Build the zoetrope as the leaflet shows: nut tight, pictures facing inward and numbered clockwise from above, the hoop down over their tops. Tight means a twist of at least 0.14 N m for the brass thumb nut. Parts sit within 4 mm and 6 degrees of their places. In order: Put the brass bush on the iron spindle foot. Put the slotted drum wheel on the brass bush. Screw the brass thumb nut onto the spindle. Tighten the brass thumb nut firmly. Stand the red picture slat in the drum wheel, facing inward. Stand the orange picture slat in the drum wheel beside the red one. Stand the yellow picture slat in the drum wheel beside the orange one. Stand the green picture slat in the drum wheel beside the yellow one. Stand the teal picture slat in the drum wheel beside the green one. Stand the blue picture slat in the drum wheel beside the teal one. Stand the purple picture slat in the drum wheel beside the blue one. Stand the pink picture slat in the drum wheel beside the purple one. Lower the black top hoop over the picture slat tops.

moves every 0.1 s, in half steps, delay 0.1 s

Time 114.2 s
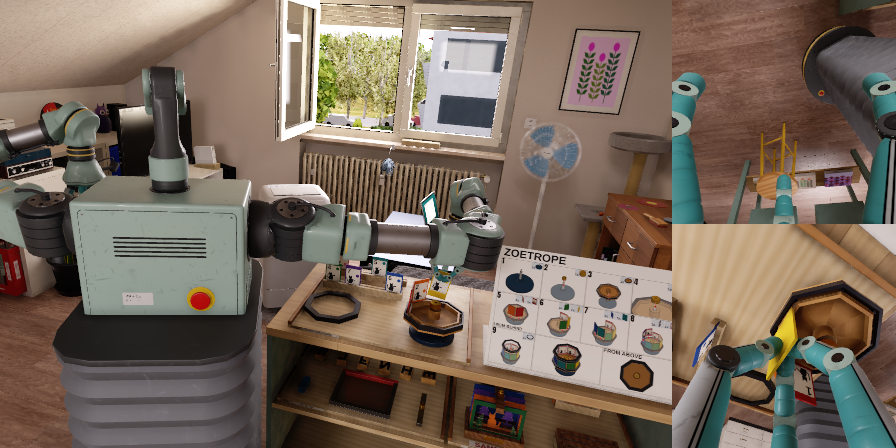C520 R579639537488599504471501404000t500491646i506504646m494505646e573586465 L351607529500600500600500509142t500582647i571459647m429459647e293570494

hold
R499504496500502498500
R499510496501502496500
R497516495
R498514498
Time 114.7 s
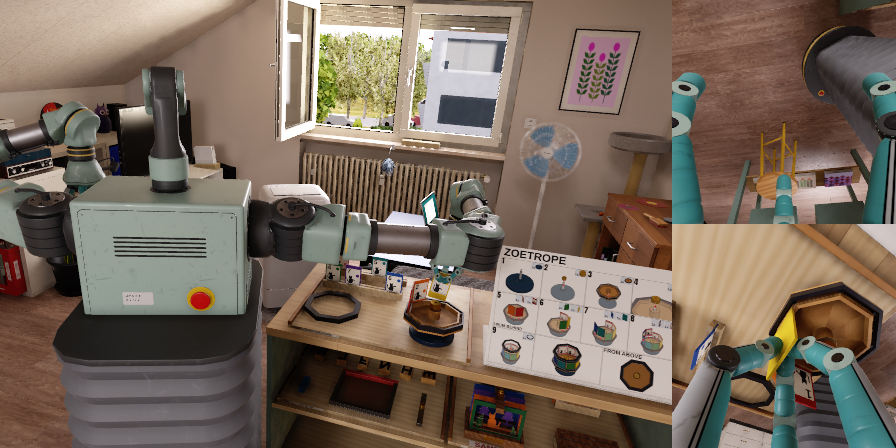C520 R579641536489599505470501405000t500491646i506504646m494505646e573586464 L351607529500600500600500509142t500582647i571459647m429459647e293570494

R503510496
R505506497500502498500
R498506498499502492500
R492508499498502486500
R484510499498500479500
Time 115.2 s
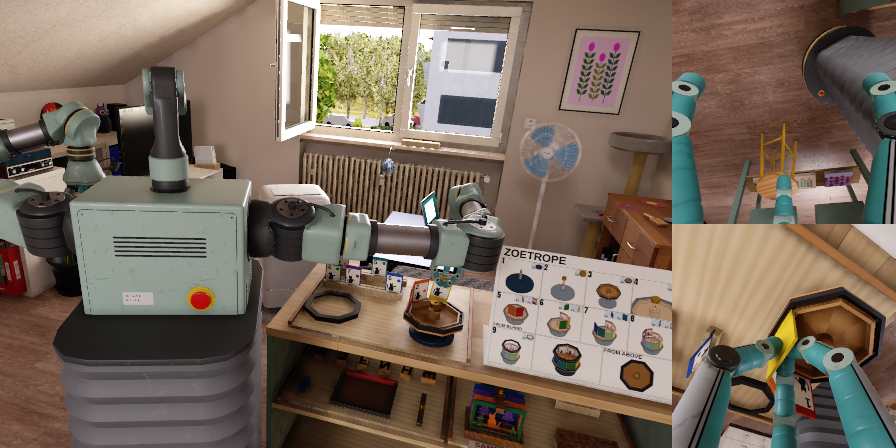C520 R580643536493600504469502405000t500491646i506504646m494505646e573587464 L351607529500600500600500509142t500582647i571459647m429459647e293570494

R480510501498496479500
R476506500499484484500e499504506
R473502501500472490500e499504506
R473498501501460496500e499506504
R471496501502456498500
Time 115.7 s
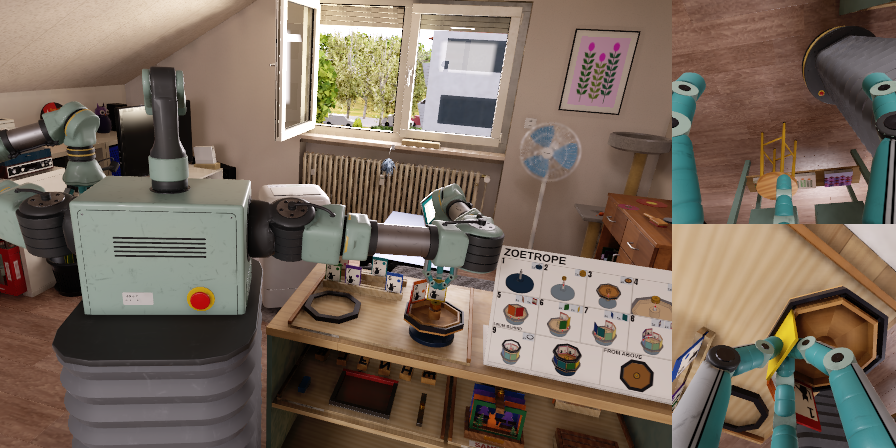C520 R576645537502600503481504402000t500491646i506504646m494505646e573587464 L351607529500600500600500509142t500582647i571459647m429459647e293570494

R470498499502452500500
R470498497502450500500
R470496495502448500500
R471496493502448500500
R471496491502448500500
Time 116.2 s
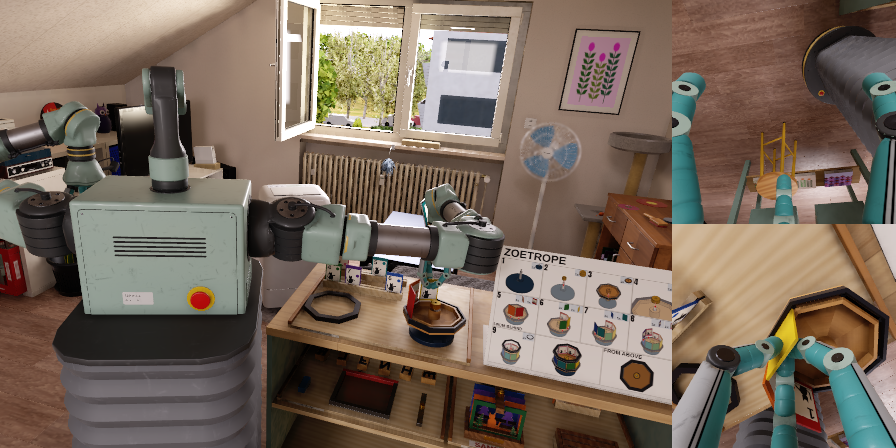C520 R570645537501600505518505402000t500491646i506504646m494505646e573587463 L351607529500600500600500509142t500582647i571459647m429459647e293570494

R471498489502450500500
R474498487500452500500
R476496488500456500500
R483496491500468500500
hold
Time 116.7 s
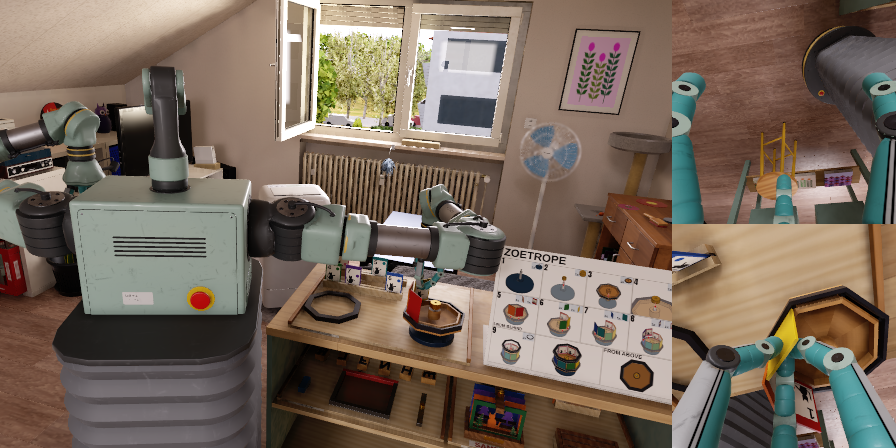C520 R566645535499600505545505411000t500491646i506504646m494505646e573587462 L351607529500600500600500509142t500582647i571459647m429459647e293570494

hold
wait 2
Rt500513493m514491490
R499496496t500508495i491494493m508494493
Rt500498498i502500498m497500498
Rt500491500i510505501m490505501
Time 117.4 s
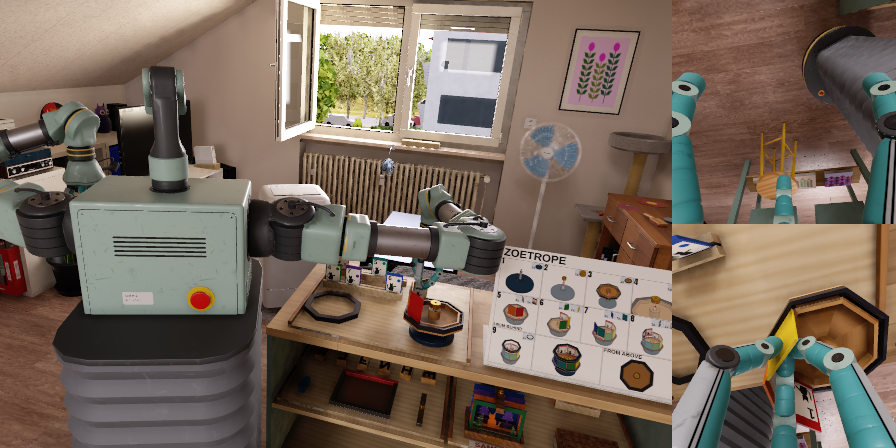C520 R566645535499600505547505412003t500488646i507505645m493505645e573587461 L351607529500600500600500509142t500582647i571459647m429459647e293570494

Rt500490501i511505502m490505502
Rt500492501i509504502m492504502
R498498498t500497501
hold
Rt500501500
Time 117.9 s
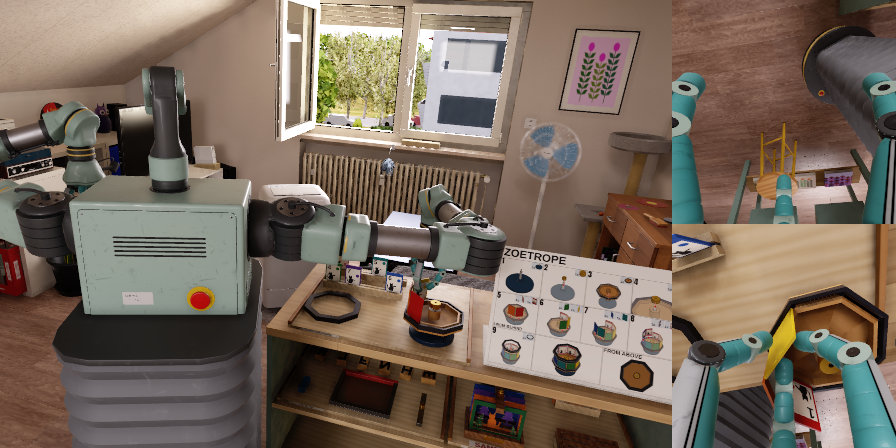C520 R566645535499600505547505412023t500480647i517510647m483510647e573587461 L351607529500600500600500509142t500582647i571459647m429459647e293570494

R499492496
R499484496
R496458497496500499500
R489436506490504498500
R458442531488514498500
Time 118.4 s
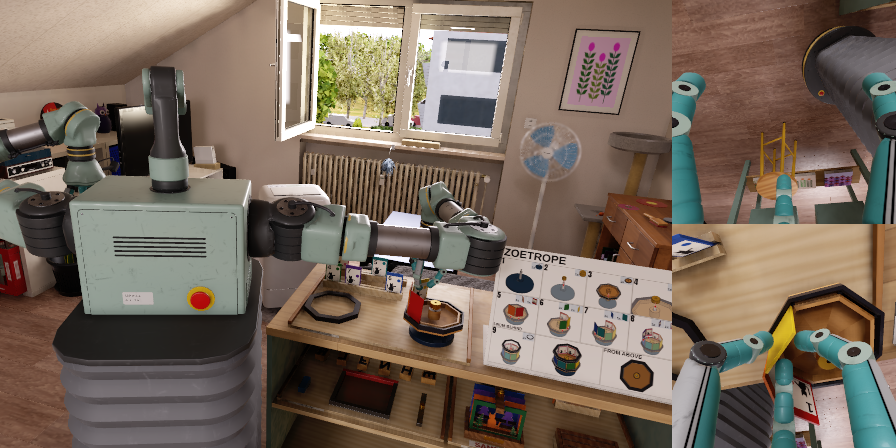C520 R565641535499600504546504411023t500480647i517510647m483510647e573586462 L351607529500600500600500509142t500582647i571459647m429459647e293570494

R425466558492528499500
R395494579496536499500
R383510587498542500500
R379516591500544500500
R379520591500546500500e464470628
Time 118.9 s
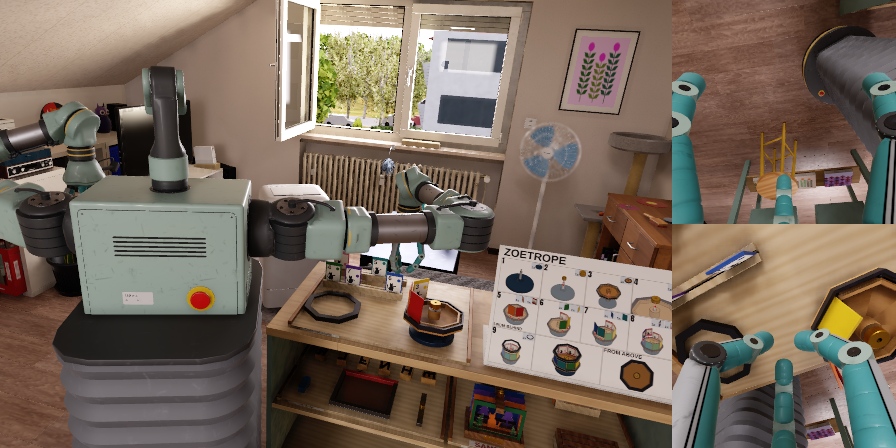C520 R548638549500600500526500403023t500480647i517510647m483510647e571580482 L351607529500600500600500509142t500582647i571459647m429459647e293570494

R379522591500546500500e455472632
R379522591500546502500
R377522590502546500500
R376522592502546500500
R376522592502544500500
